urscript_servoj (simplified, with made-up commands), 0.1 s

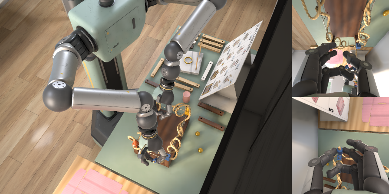R joints 125 40 -128 107 -70 1 -52, 588 -292 221, 29 -17 -94, -88 -43 -19, 11, tips 0 -17 145, 23 24 147, 0 12 147, -23 -21 97. L joints 111 12 -105 108 -49 8 22, 463 -134 230, 8 -43 -90, 98 19 0, 14, tips 0 16 145, 23 -19 147, 0 -16 147, -23 22 97. Torso joints 720. Base. Camera 928 -590 1442, -40 34 -85, 72 69 -6
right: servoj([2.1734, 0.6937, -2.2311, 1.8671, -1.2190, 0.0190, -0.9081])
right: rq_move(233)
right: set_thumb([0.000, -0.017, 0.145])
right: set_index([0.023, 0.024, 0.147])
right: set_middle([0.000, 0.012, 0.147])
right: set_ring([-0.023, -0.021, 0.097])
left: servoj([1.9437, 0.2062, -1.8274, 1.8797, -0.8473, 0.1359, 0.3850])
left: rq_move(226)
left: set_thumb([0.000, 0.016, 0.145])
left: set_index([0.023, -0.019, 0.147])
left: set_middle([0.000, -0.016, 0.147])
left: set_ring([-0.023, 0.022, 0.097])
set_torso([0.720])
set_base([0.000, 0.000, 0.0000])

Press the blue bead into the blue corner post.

right: servoj([2.2014, 0.7373, -2.2341, 1.9235, -1.2101, -0.0449, -0.9045])
right: rq_move(255)
right: set_thumb([0.000, -0.009, 0.142])
right: set_index([0.023, 0.025, 0.146])
right: set_middle([0.000, 0.002, 0.143])
right: set_ring([-0.023, -0.021, 0.098])
left: servoj([1.9443, 0.2063, -1.8270, 1.8811, -0.8478, 0.1351, 0.3862])
left: rq_move(225)
left: set_thumb([0.000, 0.017, 0.145])
left: set_index([0.023, -0.020, 0.147])
left: set_middle([0.000, -0.017, 0.146])
left: set_ring([-0.023, 0.022, 0.098])
set_base([0.000, 0.000, -0.0002])
